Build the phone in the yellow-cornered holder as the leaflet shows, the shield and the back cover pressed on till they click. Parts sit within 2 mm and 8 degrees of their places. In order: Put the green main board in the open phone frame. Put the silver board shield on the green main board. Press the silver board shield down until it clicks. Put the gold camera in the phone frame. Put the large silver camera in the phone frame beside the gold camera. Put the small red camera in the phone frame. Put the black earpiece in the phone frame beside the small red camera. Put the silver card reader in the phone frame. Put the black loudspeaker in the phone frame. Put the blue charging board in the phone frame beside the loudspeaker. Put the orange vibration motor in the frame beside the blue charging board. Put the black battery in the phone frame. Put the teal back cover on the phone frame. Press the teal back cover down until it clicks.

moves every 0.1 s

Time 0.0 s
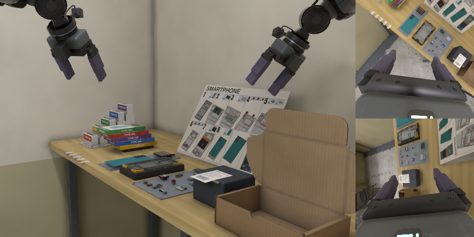C508 R556515508445581522572532561094e599450421 L438508502522582553591503458094e409465392

hold
hold
L500498502501497499500
L500496505502493499500e511507495
L500494506503488498500e520511492
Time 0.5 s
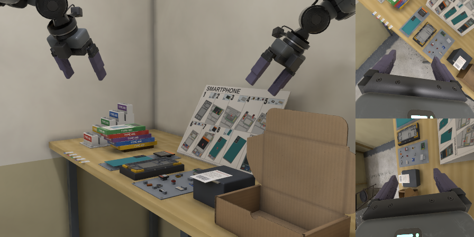C508 R555515508445581522572532561094e599450421 L438507503520581556593503462094e411466391

L498493506503482496500e526513488
L492492502502477495500e532514485
L486494496500473494500e538514481
L479498487498469493500e543512478
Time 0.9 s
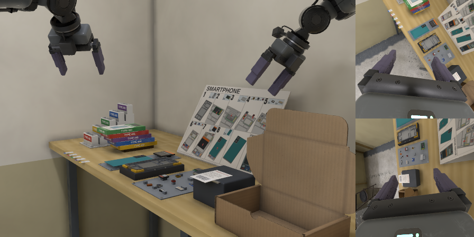C508 R556515508445581522572532561094e599450421 L436504504509578562599497489094e425472385

L474503475495466492500e548510475
L471508461491463491500e550506473
L472513448488462490500e550502472
L476516437486463489500e547497472
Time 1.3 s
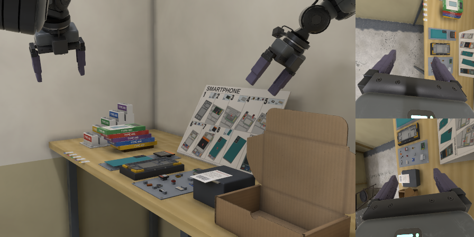C508 R556515508445581522572532561094e599450421 L423507487487586550586485548094e448475375

L481518431485465489500e543493474
L488517429485468489500e537491476
L495514432485472490500e532490479
L500510441486477491500e525490483
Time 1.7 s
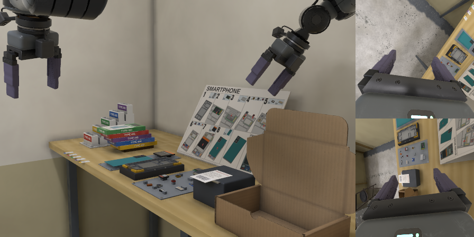C508 R556515508445581522572532561094e599450421 L419514460485595525555487583094e468471365

L502507453489482493500e518491487
L502504468493488496500
L502501484496494498500
L501500495
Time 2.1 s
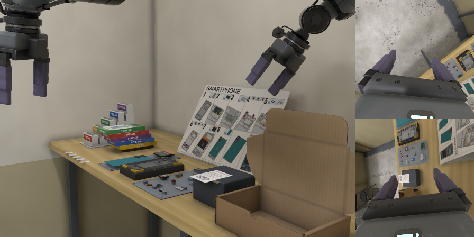C508 R556515508445581522572532561094e599450421 L420516442490599509532495595094e474468361

hold
hold
hold
B501502497
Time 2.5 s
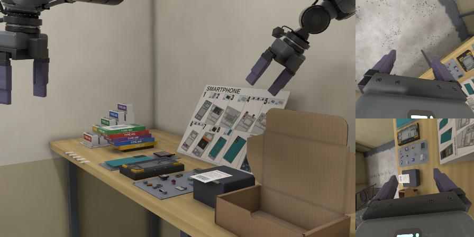C508 R556515508445581522572532561094e599450421 L420516442490599508532495595094e474468361

B502506492
L499500500 B505512485
B507517478
B509522471
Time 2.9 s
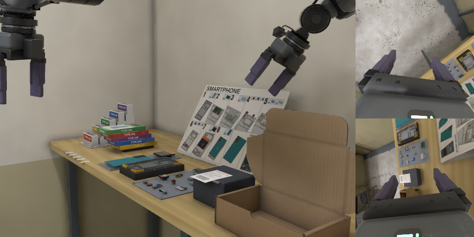C508 R554515505446581524575532558094e594449416 L416516444491599509536495593094e466468362

B511527465
B514532459
B516537453
B517541447
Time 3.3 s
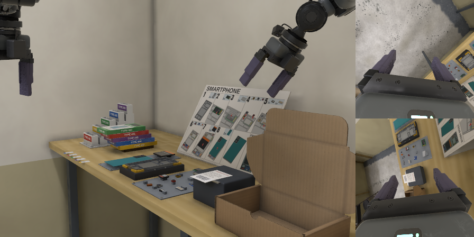C508 R550515496450581530581532548094e578449403 L405516453492599510547495588094e444468365

B519544442
B521547437
B523551433
B525554429
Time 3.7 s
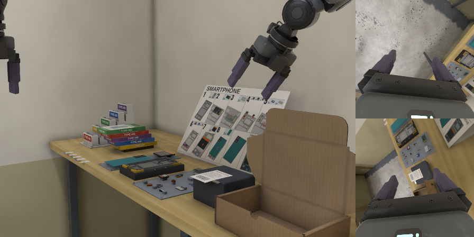C508 R541515483457581539589532532094e551449386 L391517468494599511563496577094e412468374

B526556426
B527558423
B528560421
B529561419
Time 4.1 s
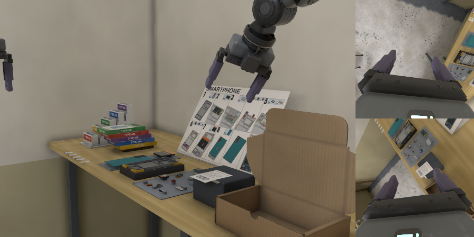C508 R526515470467581549594532510094e513449374 L377517491496599512579496561094e376468395

B529562418
B529562417
B529562417
B529562418
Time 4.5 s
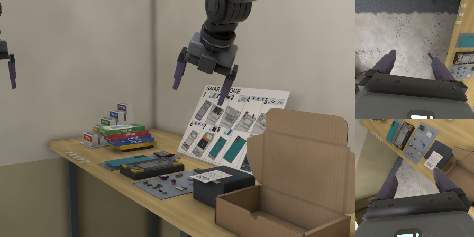C508 R510515461479581555594533489094e471449370 L370516515499599513591496541094e344468425

B529562419
B528560420
B527558422
B526556425
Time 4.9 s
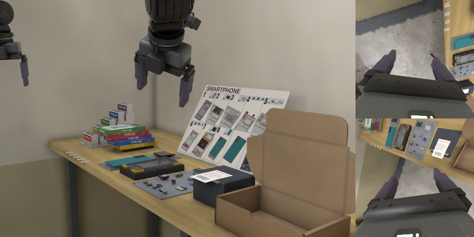C508 R488515456494581559587533463094e431449378 L368516546503599512599496515094e321468462

B525554429
B523551433
B522548437
B520544441
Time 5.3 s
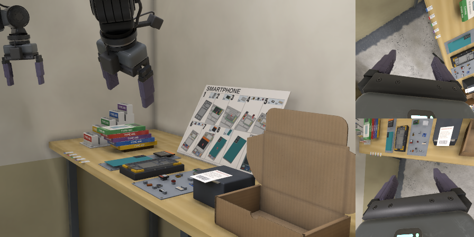C508 R473515456505581559579533448094e399449391 L372516567505599512600496496094e309468497

B518541446
B515537452
B513532458
B512527464
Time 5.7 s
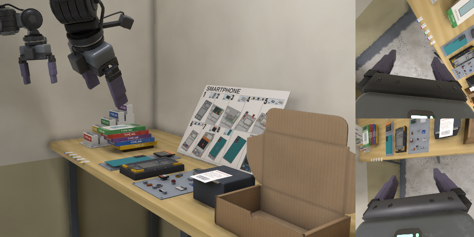C508 R459515458516581557568533435094e377449405 L379516585507599511598496479094e305468523

B510523470
B507518477
B505513484
B503507491
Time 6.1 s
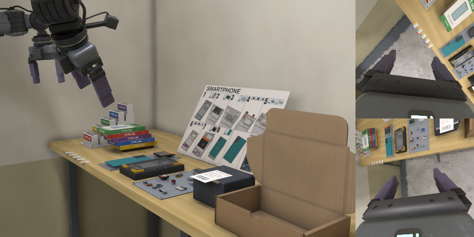C508 R453515460520581555563532430094e368449413 L383516593508599510596496471094e304468536

hold
hold
hold
hold
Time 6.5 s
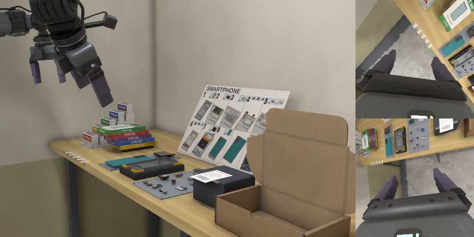C508 R453515460520581555563532429094e368450414 L383516593508599510596495471094e304468537

hold
R501500501
R504500505500500499500
R510500511501499497500e505503498
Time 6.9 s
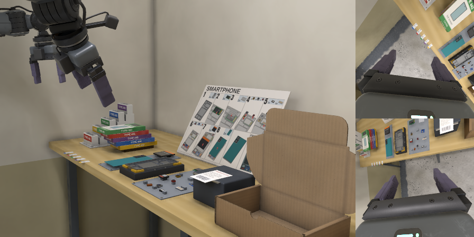C508 R454515461521581555564532430094e368450414 L383516593508599510596495471094e304468537

R516499518502499496500e510504496
R521498524502499495500e513506496
R525496531502499493500e516508497
R528494537503499492500e520509496
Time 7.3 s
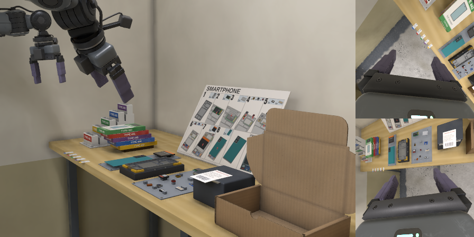C508 R463514471526577558567529432094e374453413 L383516593508599510596495471094e304468537

R529492542503499491500e523510496
R529490546503499491500e526510496
R527488550504499491500e529510496
R525486552504500491500e531509496
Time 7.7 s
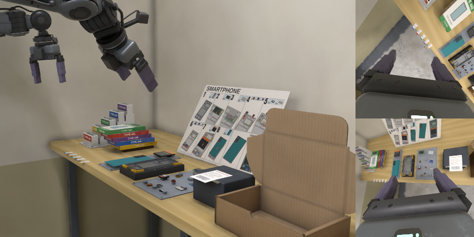C508 R476510495535569563572523435094e386457411 L383516593508599510596495471094e304468537

R520484552504500492500e533507496
R515483550504500493500e534506496
R510485547503501493500e535504496
R504487542502502494500e536503496
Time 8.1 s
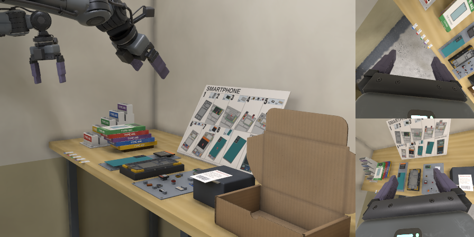C508 R481504514542563566574519435094e401460410 L383516593508599510596495471094e304468537

R500489536501502495500e537500496
R496492529501502496500e537498496
R493496521500503498500e536495496
R491500512498503499500e534494497
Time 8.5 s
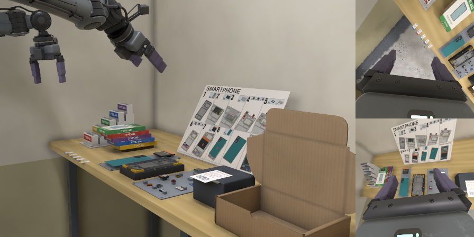C508 R479500528548560564572515432094e418459409 L383516593508599510596495471094e304468537

R491503505497504499500e533492497
R491506498496504500500e531490497
R492508491495504500500e528489496
R493510485495505500500e526489496
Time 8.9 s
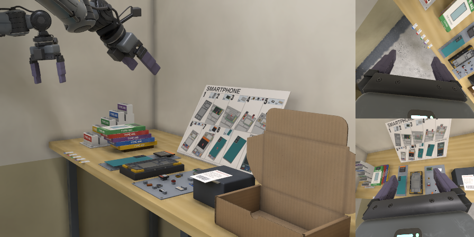C508 R476503526552563558568511428094e431455407 L383516593508599510596495471094e304468537

R494511482494505500500e523489497
R496510480494505501500e520489497
R497510479495505501500e517489497
R498509479495505500500e514491498
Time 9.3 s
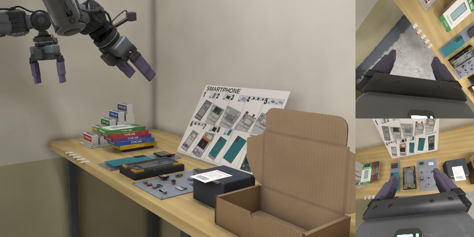C508 R474507518555568548562505422094e441450406 L383516593508599510596495471094e304468537

R499507481495504500500e512492498
R499505484496503500500e509493498
R500503488498503500500e506495499
R500502493
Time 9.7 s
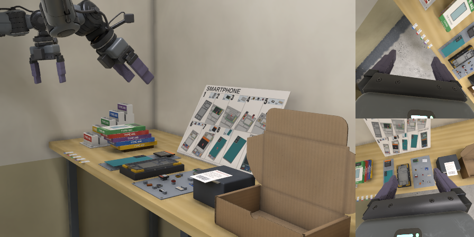C508 R474510510558570541558500418094e445447405 L383516593508599510596495471094e304468537

hold
R500501500499500500500
hold
R500500500
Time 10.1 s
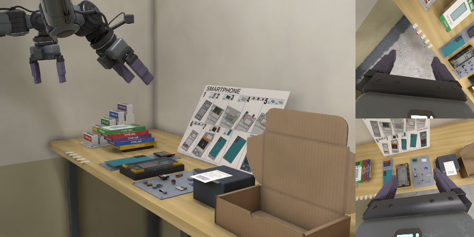C508 R474510510558571541558500418094e445447405 L383516593508599510596495471094e304468537

hold
R500502500 L500502500
R500507500e501506500 L500507500e500507500
R500513500e501513500 L500513500e500514499
R500517500e501518500 L500518500e500519500
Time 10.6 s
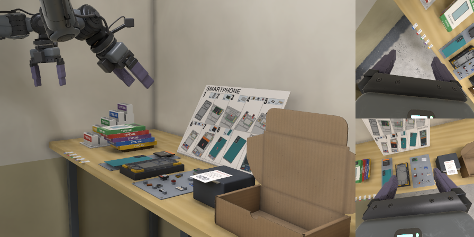C508 R474513510558571541558500418094e445450405 L383520593508599510596495471094e304471537

R500521500e500520500 L500522500e499520501
R500525500e499522500 L500525500e499521501
R500524500e499522500 L500523500e499521500
R500521500e500521500 L500521500e500521500
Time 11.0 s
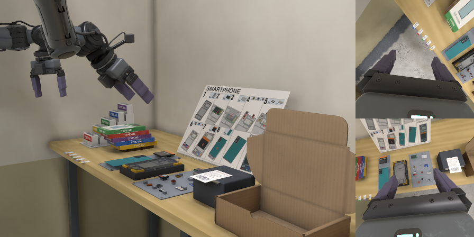C508 R474522510558571541558500418094e445459405 L383529593508599510596495471094e304480538

R500520500e500520500 L500520500e500521500
R500520500e500520500 L500520500e500520500
R500521500e500520500 L500520500e500520500
R500520500e500520500 L500519500e500520499
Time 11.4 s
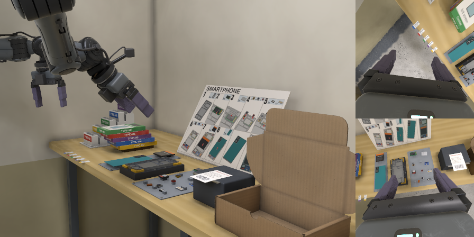C508 R474533510558571541558500418094e445468405 L383539593508599510596495471094e304489538

R500519500e500520500 L500520500e500520499
R500520500e500520500 L500520500e500520500
R500520500e500520500 L500520500e500520500
R500519501e500520500 L500519500e500520500
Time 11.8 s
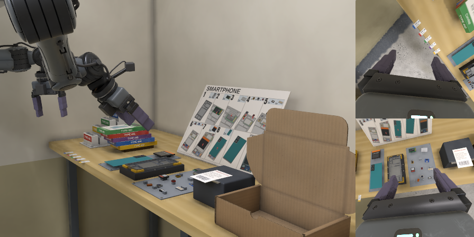C508 R474542510558571541558500418094e445477405 L383548593508599510596495471094e304498538

R500520500e500520500 L500520500e500520500
R500520500e500520500 L500520500e500520500
R500519500e500519499 L500520500e500520500
R500518500e500519499 L500519500e500520500
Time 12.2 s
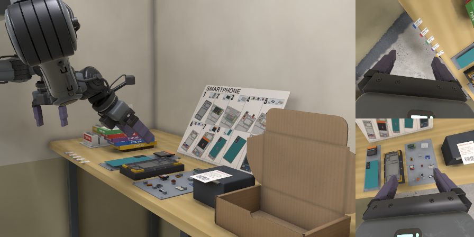C508 R474550510558571541558500418094e445486405 L383557593508599510596495471094e304507538

R500518500e501519499 L500517500e501520499
R500514500e502518499 L500513500e502520498
R500508500e501511499 L500507500e501513498
hold
